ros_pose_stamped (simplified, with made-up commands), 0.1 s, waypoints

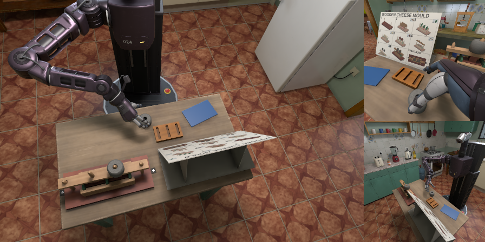R 422 26 97, -17 59 -79, 96 28 0, 81, tips 13 -10 103, 20 87 105, 6 89 106, -8 33 55, -18 33 50. Base. Camera 904 51 986, -45 13 -88, 9 99 11
pose: {position: {x: 0.4225, y: 0.0258, z: 0.0974}, orientation: {x: -0.568, y: -0.755, z: -0.196, w: 0.260}}
gripper: {position: 0.0806}
thumb: {thumb_x: 0.0127, thumb_y: -0.0097, thumb_z: 0.1032}
index: {index_x: 0.0201, index_y: 0.0870, index_z: 0.1051}
middle: {middle_x: 0.0055, middle_y: 0.0891, middle_z: 0.1056}
ring: {ring_x: -0.0084, ring_y: 0.0334, ring_z: 0.0552}
little: {little_x: -0.0180, little_y: 0.0326, little_z: 0.0505}
base: {forward: 0.0000, left: 0.0000, turn_left: 0.000}

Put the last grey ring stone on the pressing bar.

pose: {position: {x: 0.4101, y: 0.0313, z: 0.0693}, orientation: {x: -0.541, y: -0.774, z: -0.191, w: 0.270}}
thumb: {thumb_x: 0.0126, thumb_y: -0.0096, thumb_z: 0.1032}
index: {index_x: 0.0202, index_y: 0.0887, index_z: 0.1052}
ring: {ring_x: -0.0084, ring_y: 0.0334, ring_z: 0.0551}
little: {little_x: -0.0178, little_y: 0.0325, little_z: 0.0505}
base: {forward: 0.0001, left: 0.0002, turn_left: 0.000}
